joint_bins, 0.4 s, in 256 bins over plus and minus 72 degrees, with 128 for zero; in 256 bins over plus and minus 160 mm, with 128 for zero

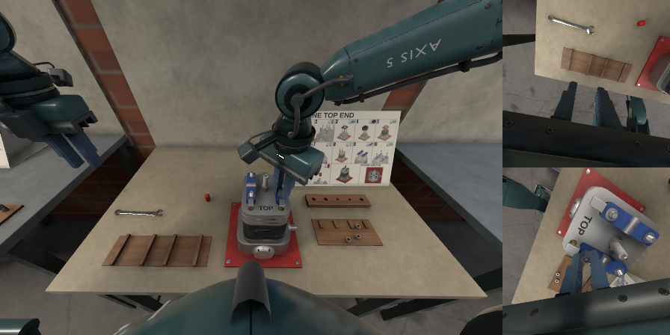R joints 138 21 -125 116 -52 63 120, 360 -69 245, 1 0 -100, 74 67 1, 13. L joints 107 70 -80 111 107 -112 -135, 374 331 316, -1 0 -100, 0 -100 0, 29. Torso joints 351. Base. Head 0 41. Camera 113 0 527, 75 0 -66, 0 -100 0

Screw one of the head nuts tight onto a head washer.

128 128 128 128 128 127 130 0 128 128 128 128 128 128 128 67 128 128 128 128 128 128
